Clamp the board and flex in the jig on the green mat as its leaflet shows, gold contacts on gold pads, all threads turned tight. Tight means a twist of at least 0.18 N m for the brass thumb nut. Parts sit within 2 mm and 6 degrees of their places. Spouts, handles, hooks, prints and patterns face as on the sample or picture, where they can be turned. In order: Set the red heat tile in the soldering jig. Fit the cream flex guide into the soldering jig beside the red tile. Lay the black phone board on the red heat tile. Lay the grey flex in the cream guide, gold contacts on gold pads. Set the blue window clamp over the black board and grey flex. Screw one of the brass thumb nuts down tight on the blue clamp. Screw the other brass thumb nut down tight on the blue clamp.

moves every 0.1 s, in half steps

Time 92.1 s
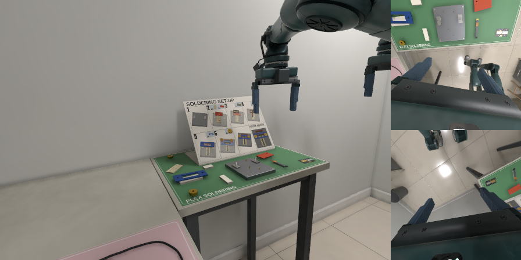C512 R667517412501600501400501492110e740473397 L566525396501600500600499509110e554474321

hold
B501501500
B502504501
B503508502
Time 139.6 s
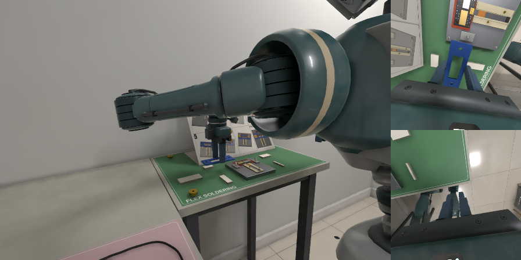C512 R621558419501600500592499539015e692480419 L527570414501600500535499406043e467514363

L612500531500496500500
L606500530500494500500
L596502526
L567508517503498499500
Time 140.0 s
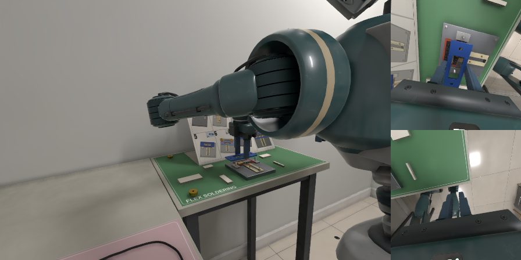C512 R621558420501600500592499539015e692480419 L547570420501600499538499407043e481517384

L538516511
L516512505
hold
hold
hold
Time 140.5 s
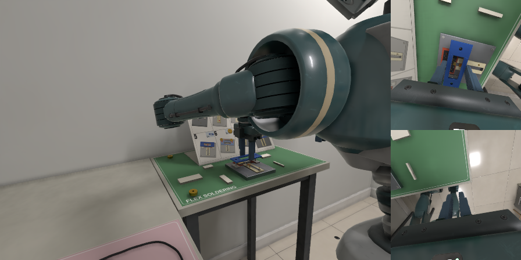C512 R621558419501600500592499539015e692480419 L552572421501600500538500408043e484519387

hold
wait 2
L498504499
L498508499
L500508500
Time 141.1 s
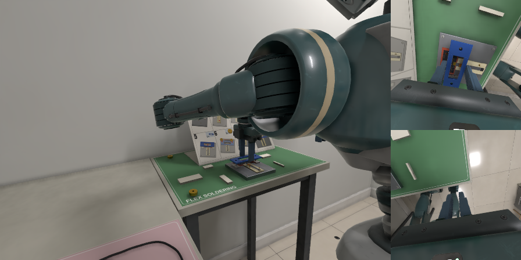C512 R621558419501600500592499539015e692480419 L552573421501600500538500408043e484519387

L500508500
L500510500
L500514500
L500516500
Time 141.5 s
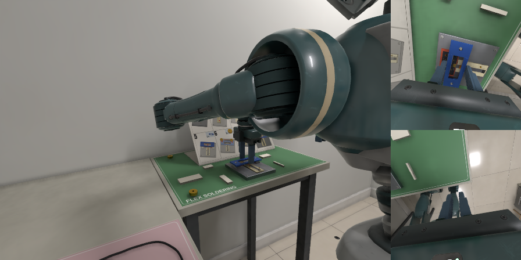C512 R621558419501600500592499539015e692480419 L552576421501600500538500408043e484521386

L500514500
L500508500
hold
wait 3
L500502500500500500509
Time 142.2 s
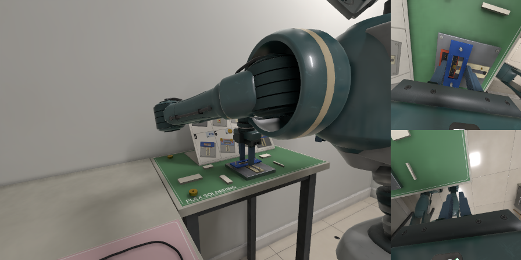C512 R621558419501600500592499539015e692480419 L552577421501600500538500408043e484522386

hold
hold
hold
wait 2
L500482500
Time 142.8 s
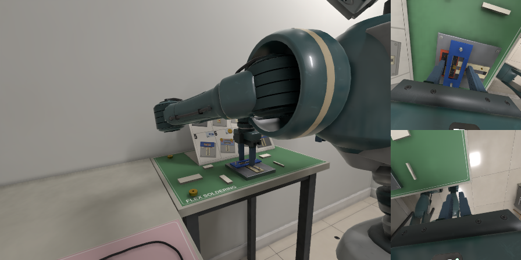C512 R621558419501600500592499539015e692480419 L552577421501600500538500408052e484522386

L495464497500496500500
L477464481500480500500e475478480
L454474460500464500500e456480457
L432488442500448500500
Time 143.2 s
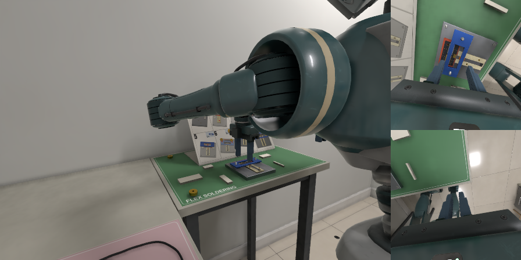C512 R621558420501600500592499539015e692480419 L547570417501600501551500414052e479518382

L419498434498438499500
L416500430497436501500
L415500429499436502500
L415500429499436502500
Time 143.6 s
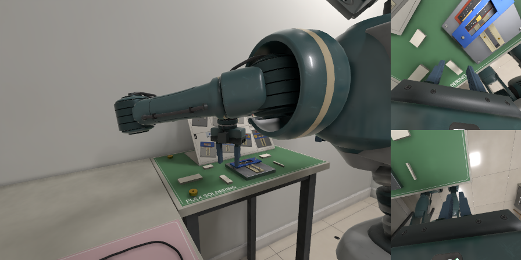C512 R621558419501600500592499539015e692480419 L529570402501600500585500447052e466516359

L415500429498434499500
L416500427498434499500
L416500430499436502500
L422502436499440502500
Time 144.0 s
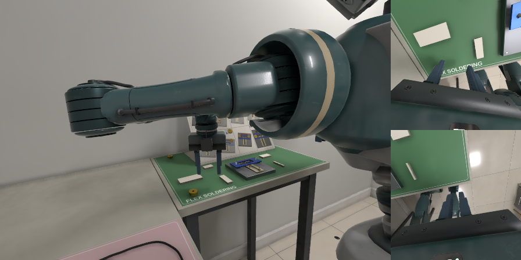C512 R621558419501600500592499539015e692480419 L510570386501600500600499495052e461509329

L430508443498448499500
L455522463498466499500
L478530482499484502500
L493522496
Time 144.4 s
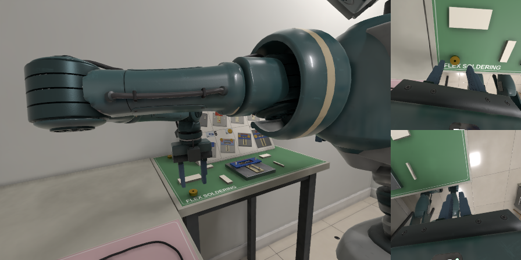C512 R621558419501600500592499539015e692480419 L500573378501600500598499521052e463504313

hold
hold
hold
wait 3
L499506502500500500485
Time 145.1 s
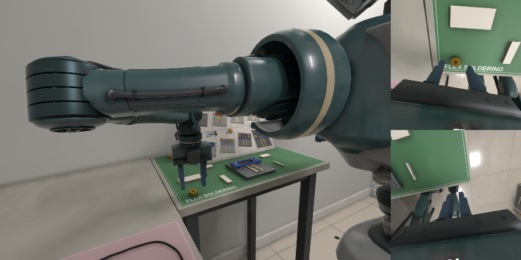C512 R621558419501600500592499539015e692480419 L499575378501600500598500522052e463504313

L500514504
L499518506
L498518503
L499520502
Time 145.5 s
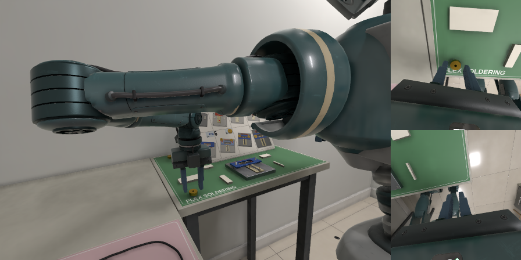C512 R621558419501600500592499539015e692480419 L499578379501600500598500522037e463505315

L500522500
L500514500
hold
L500500500
hold
L500500500500500500463
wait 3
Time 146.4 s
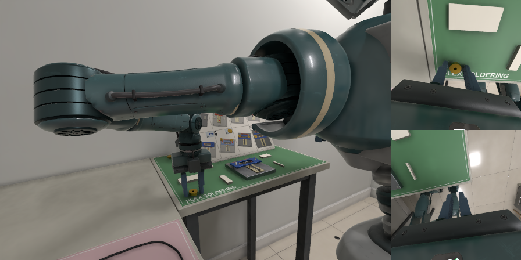C512 R621558419501600500592499539015e692480419 L499581379501600500598499522037e462505316

hold
hold
hold
hold
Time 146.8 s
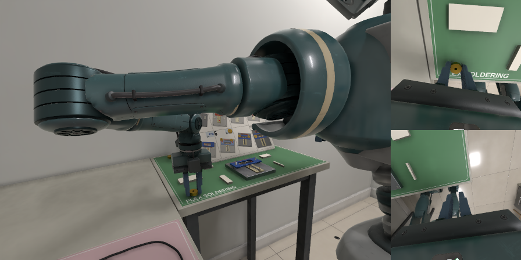C512 R621558419501600500592499539015e692480419 L499581379501600500598499522025e462505316

hold
hold
L500482500
L502462501500498500500
L509446508500494500500
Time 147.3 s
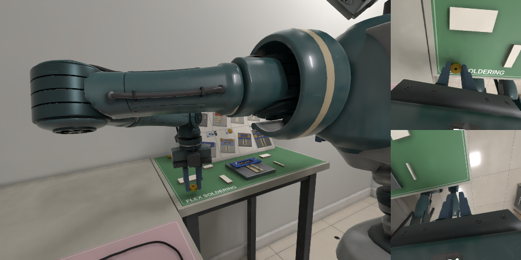C512 R621558419501600500592499539015e692480419 L499576379501600500597499523025e463505315

L523440516500488500500
L546460535500474500500
L569488552500458500500
L585500564500450500500e496536633
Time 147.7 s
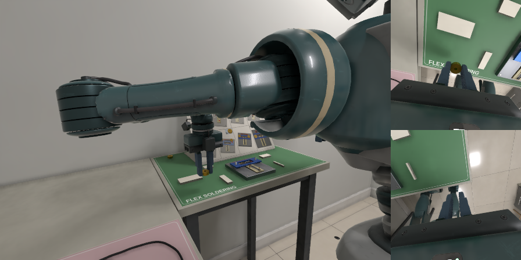C512 R621558419501600500592499539015e692480419 L511569388501600500589500545025e461509328

L588500568500446500500
L589500569502444501500
L592500568502444501500
L594500569500444500500
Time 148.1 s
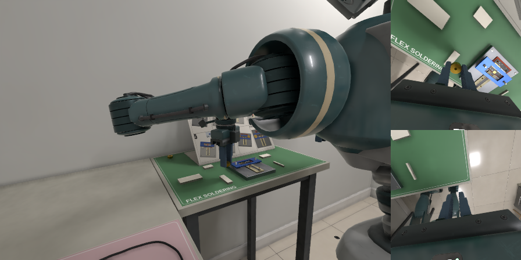C512 R621558419501600500592499539015e692480419 L529569401500600500567500574025e466516359

L594500569501444498500
L592500568503444499500e569516606
L590498567503446499500e575510595
L589500566501448498500e575506584
